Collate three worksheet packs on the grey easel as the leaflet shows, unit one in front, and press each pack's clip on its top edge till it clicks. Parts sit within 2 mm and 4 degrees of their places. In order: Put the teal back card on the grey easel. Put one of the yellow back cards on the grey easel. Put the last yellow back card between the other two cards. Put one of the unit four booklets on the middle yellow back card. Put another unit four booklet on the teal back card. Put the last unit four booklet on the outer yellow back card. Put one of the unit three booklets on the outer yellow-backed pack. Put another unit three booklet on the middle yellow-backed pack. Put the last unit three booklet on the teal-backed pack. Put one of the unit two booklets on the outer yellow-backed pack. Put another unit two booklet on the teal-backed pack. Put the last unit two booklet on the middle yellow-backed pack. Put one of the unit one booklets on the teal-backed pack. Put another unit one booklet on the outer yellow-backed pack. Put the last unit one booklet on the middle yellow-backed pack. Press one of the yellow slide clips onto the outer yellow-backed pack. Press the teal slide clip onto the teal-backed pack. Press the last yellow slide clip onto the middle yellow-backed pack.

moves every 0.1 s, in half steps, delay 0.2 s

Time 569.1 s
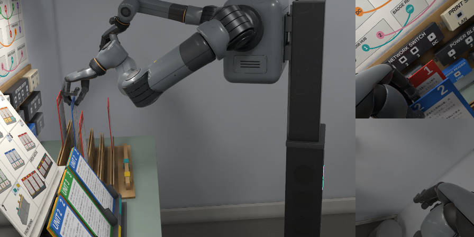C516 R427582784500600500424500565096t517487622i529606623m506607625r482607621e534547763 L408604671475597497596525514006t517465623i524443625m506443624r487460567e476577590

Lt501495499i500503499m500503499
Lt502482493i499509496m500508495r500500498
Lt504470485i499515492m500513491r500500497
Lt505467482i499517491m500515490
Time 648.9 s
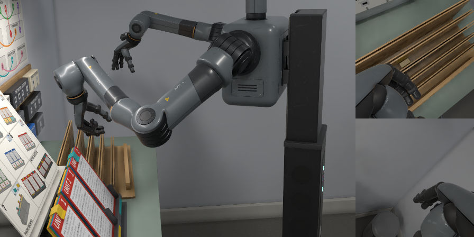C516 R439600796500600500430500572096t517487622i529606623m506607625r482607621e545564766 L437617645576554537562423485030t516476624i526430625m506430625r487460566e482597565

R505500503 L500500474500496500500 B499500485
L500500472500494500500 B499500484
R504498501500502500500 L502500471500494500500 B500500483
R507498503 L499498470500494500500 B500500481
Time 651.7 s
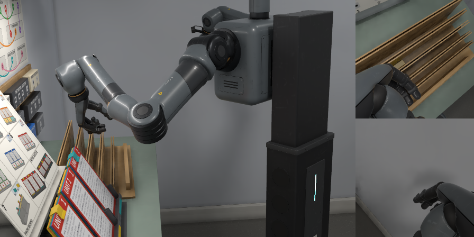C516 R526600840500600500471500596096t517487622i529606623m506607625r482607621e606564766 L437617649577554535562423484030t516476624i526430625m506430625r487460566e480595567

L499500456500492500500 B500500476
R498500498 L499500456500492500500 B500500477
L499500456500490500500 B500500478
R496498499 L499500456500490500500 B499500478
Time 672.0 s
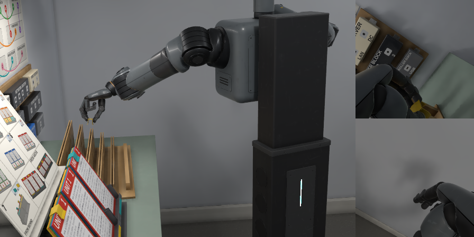C516 R591600845499600499502501600096t517487622i529606623m506607625r482607621e643564748 L410638741478593471597523501013t517469623i525439624m506440624r486458556e456590663

L551480474498526476500
L546480473498528474500
L540478472498528474500
L536478470498528476500
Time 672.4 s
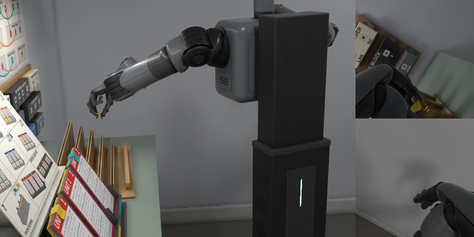C516 R591600845499600499502501600096t517487622i529606623m506607625r482607621e643564748 L419633736486595474598511485013t517469623i525439624m506440624r486458556e451589653

L532478469500528476500
L526478470500528474500
L524478470498528474500
L522478470498528476500
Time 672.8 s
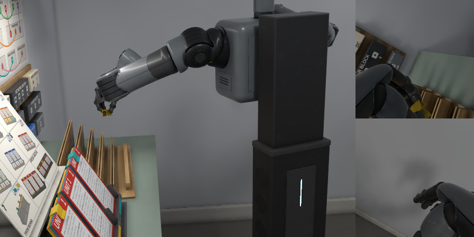C516 R591600845499600499502501600096t517487622i529606623m506607625r482607621e643564748 L428627729499597475592491461013t517469623i525439624m506440624r486458556e447584638

L520478473500526476500
L518480475501524478500
L515484477499522482500
L511486482500516484500
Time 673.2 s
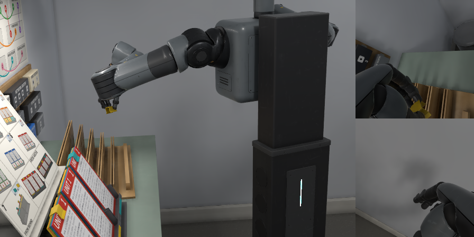C516 R591600845499600499502501600096t517487622i529606623m506607625r482607621e643564748 L433623723509596474580478445013t517469623i525439624m506440624r486458556e446581630

L506490487498512488500
L505494491499508494500
L503496495499504496500
hold
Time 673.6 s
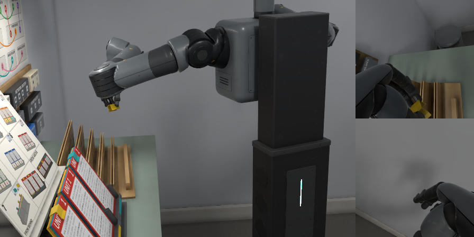C516 R591600845499600500502500600096t517487622i529606623m506607625r482607621e643564748 L436619719516595472568469434013t517469623i525439624m506440624r486458556e446578625

hold
hold
R500494500 L500496500e498488498
R500482500e500484500 L500482500e498478498
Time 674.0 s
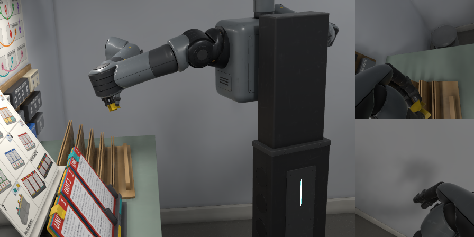C516 R591600845499600500502500600096t517487622i529606623m506607625r482607621e643564748 L436619718517594472567468433013t517469623i525439624m506440624r486458556e446578625

R500466500e500468500 L500466500e500470500
R500452498e500458500 L500452500e500460500
R500448498e500456500 L500450498e500456500
R500454500e500456500 L500454500e500456498
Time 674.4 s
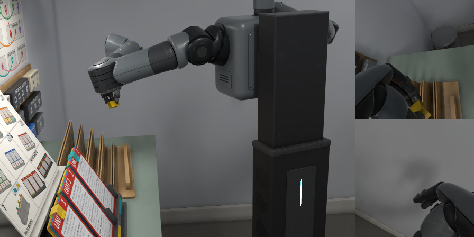C516 R591594845499600500502500600096t517487622i529606623m506607625r482607621e643558749 L436614718517594472567468434013t517469623i525439624m506440624r486458556e446571625

R500460500e500458500 L502458500e500458500
R502464500e500460500 L500464500e500460498
R502476500e502468500 L500476500e502466498
R500492500
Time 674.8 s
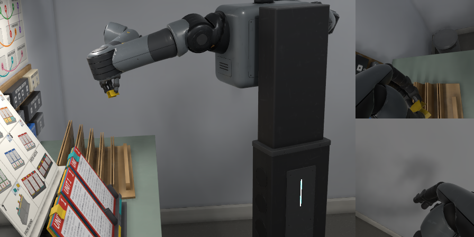C516 R591585845499600500502500600096t517487622i529606623m506607625r482607621e643551749 L436605718517594472567468433013t517469623i525439624m506440624r486458556e446564625

hold
hold
hold
hold
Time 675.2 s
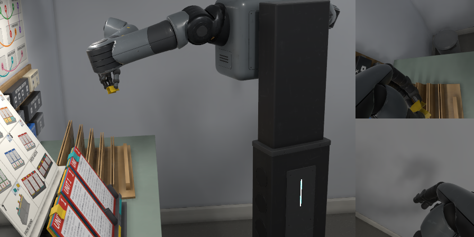C516 R591582845499600499502501600096t517487622i529606623m506607625r482607621e643547748 L436602718517594472567468434013t517469623i525439624m506440624r486458556e446560625

B500500501
B500500507
B500500518
B500500531
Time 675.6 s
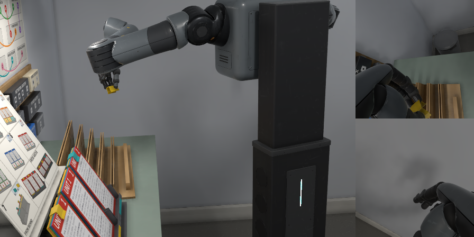C516 R591582845499600500502500600096t517487622i529606623m506607625r482607621e643547749 L436602718517594472567468434013t517469623i525439624m506440624r486458556e446560624

R494498499 L495500497 B500500542
B500500550
R495498497 B500500557
L500500498 B500500563
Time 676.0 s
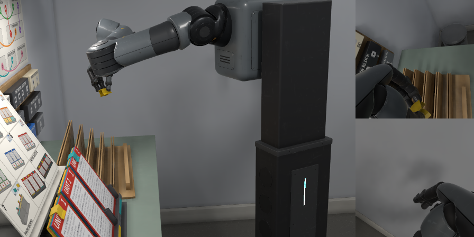C516 R570582846499600499492501600096t517487622i529606623m506607625r482607621e634547754 L429601704520594473574468441013t517469623i525439624m506440624r486458556e447560614

L502500498 B500500570
B500500574
R498498498 B500500577
B500500579
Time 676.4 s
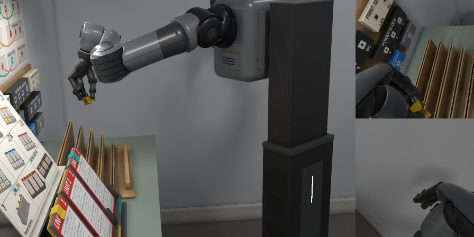C516 R529582841500600499473501596096t517487622i529606623m506607625r482607621e611547763 L419602674525594478584468457013t517469623i525439624m506440624r486458556e455560590

B500500580
B500500577
B500500574
L502498500t504467485m500515493r500499500 B500500569
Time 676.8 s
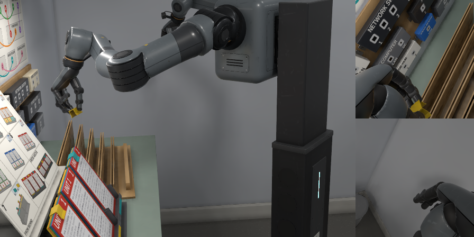C516 R477582822500600499448501585096t517487622i529606623m506607625r482607621e573546769 L415602631530594486593468480013t517469623i525439624m506440624r486458556e474560558

B500500563
B500500555
R502500502 B500500547
L500498502 B500500538
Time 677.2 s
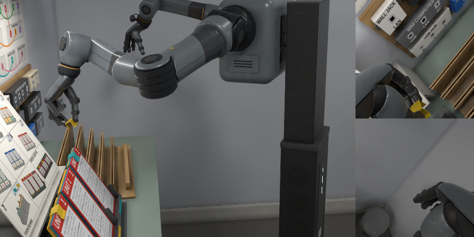C516 R446582802500600499434501575096t517487622i529606623m506607625r482607621e553546767 L420602603532594491595468497013t516468623i525439624m506439624r486457556e488559543

L501498504 B500500529
R503500504 B500500518
R503500504 L501500504 B500500508
R505500503
